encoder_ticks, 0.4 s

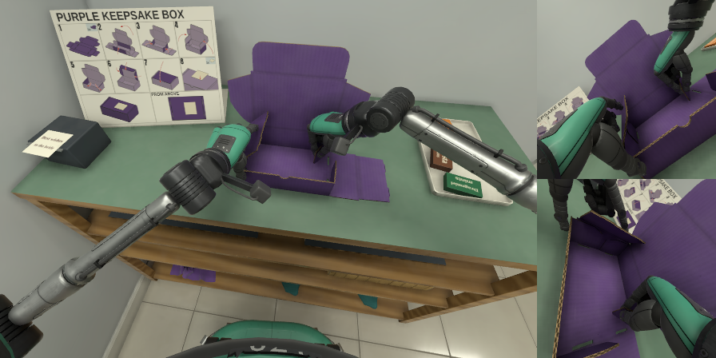R joints 55 45 -58 103 57 -56 2, 536 -99 44, 10 -2 -99, 69 72 6, 0, tips 13 42 124, 16 53 126, 6 45 62, -10 43 56, -22 42 50. L joints 17 36 -39 129 -7 -58 47, 489 70 82, 50 -13 -86, -83 20 -51, 71, tips 15 10 123, 16 -111 121, 7 -43 74, -10 -41 66, -21 -39 59. Torso joints 274. Base. Head 3 47. Camera 119 4 470, 61 3 -79, 5 -100 0
2674,2558,1385,3217,2697,1406,2073,0,13,42,124,16,53,126,6,45,62,-10,43,56,-22,42,50,2242,2457,1606,3516,1963,1393,2578,71,15,10,123,16,-111,121,7,-43,74,-10,-41,66,-21,-39,59,274,0,0,2048,2080,2584

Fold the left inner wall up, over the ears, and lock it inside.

2675,2554,1383,3211,2701,1406,2069,0,18,71,110,23,21,109,6,45,62,-10,43,56,-21,41,51,2243,2457,1606,3514,1963,1394,2578,52,15,4,125,16,-100,125,7,-43,74,-10,-41,66,-21,-39,59,273,0,0,2048,2082,2584
